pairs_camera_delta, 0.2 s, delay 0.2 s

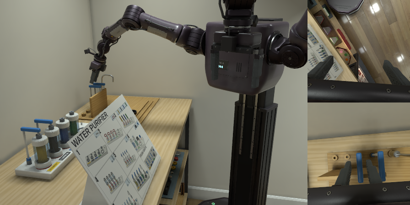R -347 -127 1648, -34 86 38, 24 -32 92, 32. L 211 -62 755, 2 95 32, 68 22 -70, 110. Base. Camera 1363, -2 -95 -32

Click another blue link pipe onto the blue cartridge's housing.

R: position x=+0 y=+16 z=+7 rotation rx=-0.1 ry=+0.0 rz=+0.0 | L: position x=+0 y=+0 z=+0 | base forward=+0 left=+0 turn_left=+0.0
